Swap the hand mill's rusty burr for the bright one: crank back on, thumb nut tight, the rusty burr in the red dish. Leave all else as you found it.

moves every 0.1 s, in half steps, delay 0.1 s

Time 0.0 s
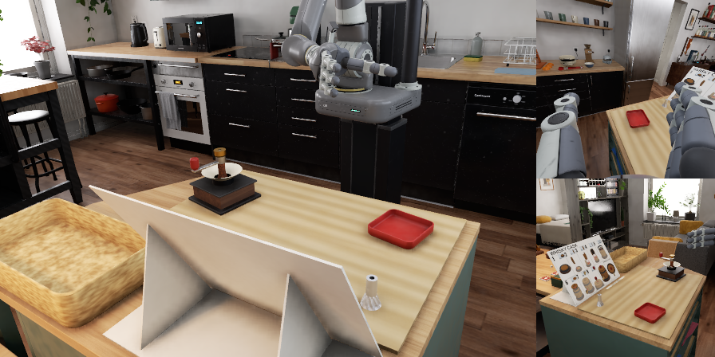C523 R549551525551513415414497449152t500408676i530590678m500590678r470590678e553464630

hold
B505500503
B518500512
B534501523
B545501531
R499502496 B549501532
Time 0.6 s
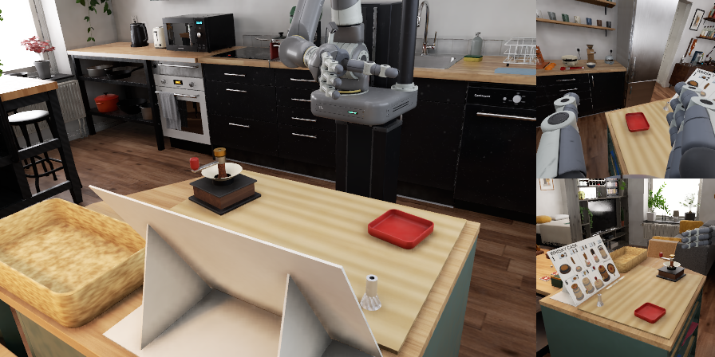C523 R549551517554512417417497445152t500408676i530590678m500590678r470590678e548464624

B545501530
B535501524
B519500512
R501498504
hold
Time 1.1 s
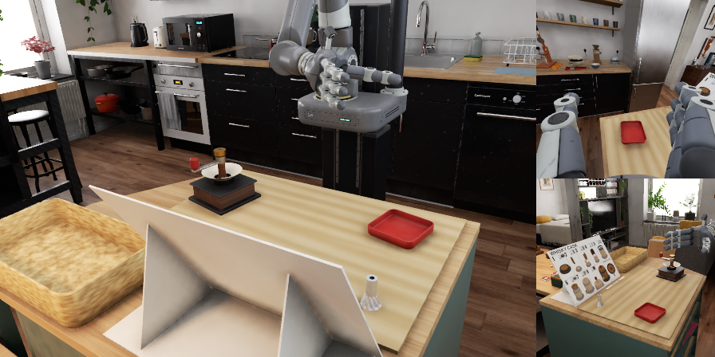C523 R548551500561513422422497438152t500408676i530590678m500590678r470590678e538464606

hold
hold
hold
hold
hold
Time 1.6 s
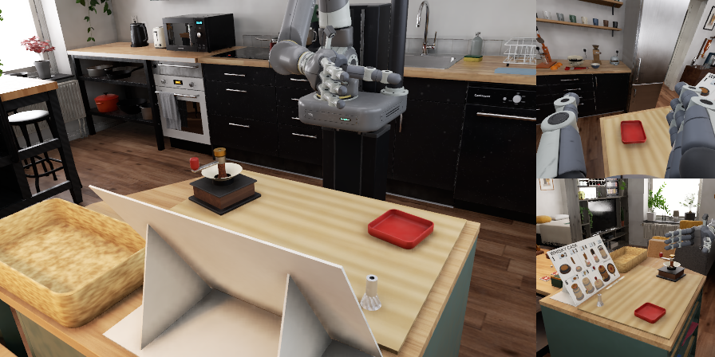C523 R548551501561513422421497438152t500408676i530590678m500590678r470590678e538464606

Ri500507497r500507497
Ri500517491r500517491
Ri500523487r500523487
Ri500522486r500522486
Ri500516489r500516489
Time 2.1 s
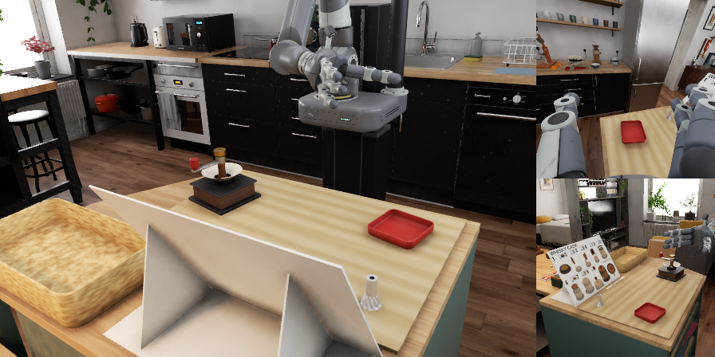C523 R548551501561513422421497438152t500408676i530608669m500590678r470608669e538464606

Ri500511492r500511492
Ri500507495r500507495
Ri500506496r500506496
R494500499502500500500t500505500m500495500
R471498496513504502500t500512500m500488500
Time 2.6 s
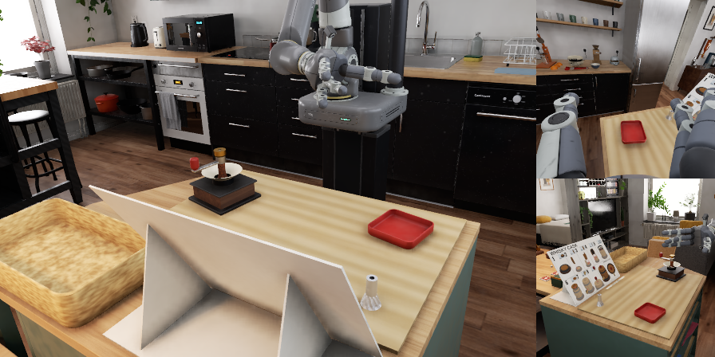C523 R548551501561513422422497438152t500407676i530625657m500590678r470625657e538464606

R445498491525508501500
R424496489533514501500t500510499m500490499
R411500485539518502500t500508499m500490499
R406500489541522502500t500507500m500489500
R405504493540526504500t500507500m500488500
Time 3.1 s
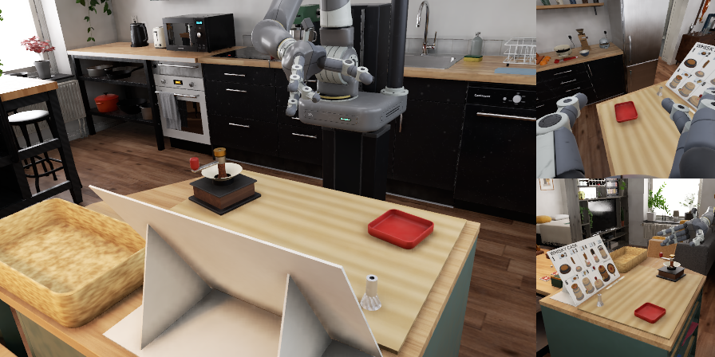C523 R529551498552535422415513449126t500423676i530623658m500572678r470623658e540463611

R407506496538528505500t500507500m500487500
R410508500538530505500t500507500m500488500
R411510504536532505500t500508500m500488500
R414512507534534505500t500508500m500488500
R415516513532536508500t500509500m500488500
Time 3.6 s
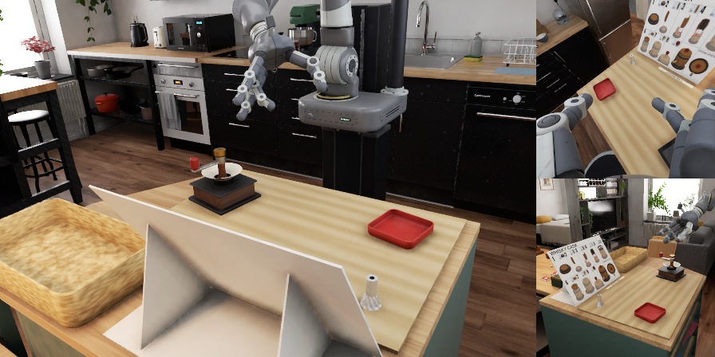C523 R503554499530563428405523481099t500432676i530623658m500554678r470623658e541463612

R418518517528538509500t500509500m500488500
R420520520526540509500t500510499m500489500
R421524524524540509500t500510500m500495500
R422526528521540512500t500510500m500496500
R425530532519542512500t500511500
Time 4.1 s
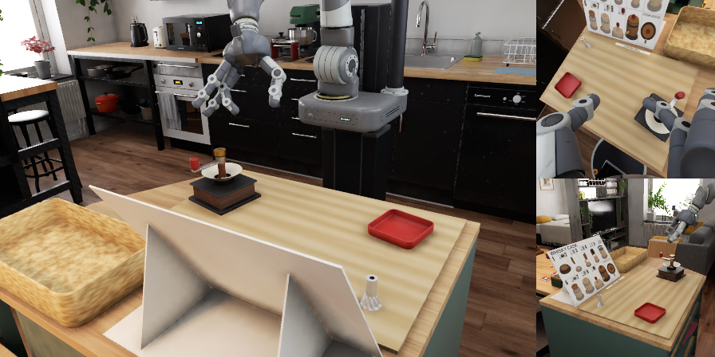C523 R479560505500581441404516522072t500445676i530623658m500540678r470623658e540463612

R431532534517542513500t500512500m500498500
R438530535513538512500t500502500
R449526533509530513500t500507499i500499500m500487497r500499500
R462522526506524511500t500504500i500501499m500499500r500501499
R482514514t500505500i500502498r500502498
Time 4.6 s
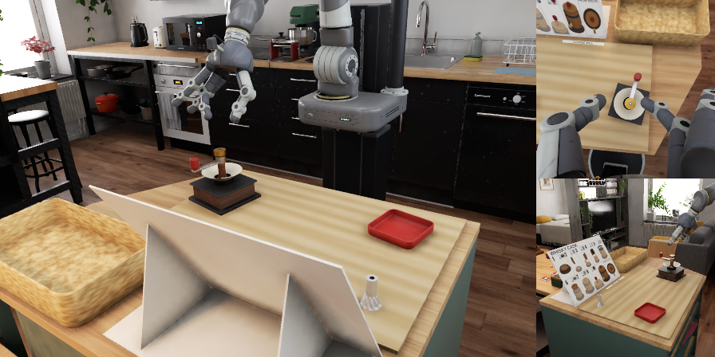C523 R461567514473585455416502554054t500455676i530621660m500533677r470621660e539463610

R499508504502504502500t500503500i500505496r500505496
Rt500502500
R502500502
R500502500502502498500i500501499r500501499
R500508500509510492500
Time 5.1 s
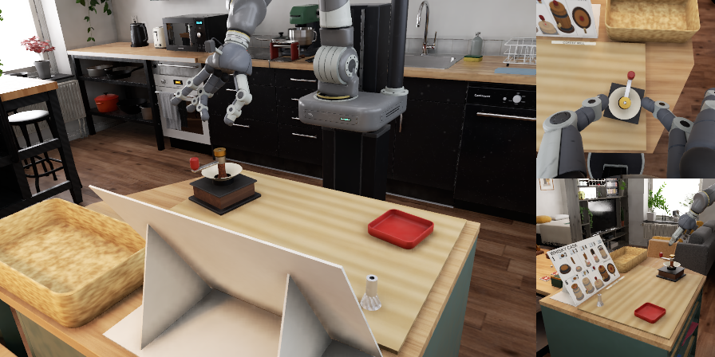C523 R459568515470585457418500557055t500459676i530625657m500537678r470625657e538463610

R500516498518518486500
R499522494525528481500
R499528494528534476500
R497532495527536472500
R495532495525534471500
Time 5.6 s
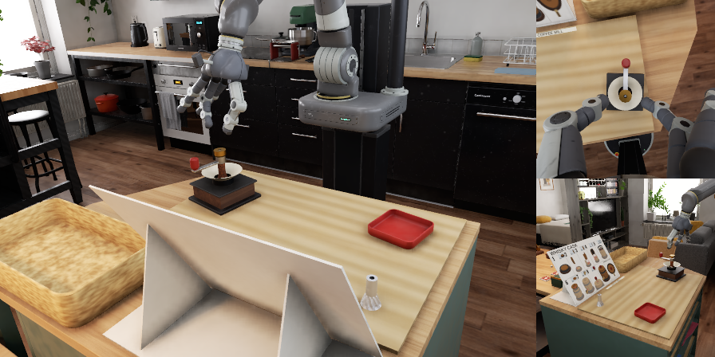C523 R459573515477595478431501573055t500459676i530625657m500537678r470625657e531465600

R495530497521532471500
R497528496516526476500
R500528498511518482500
R500528500506512489500
R498516500503506493500
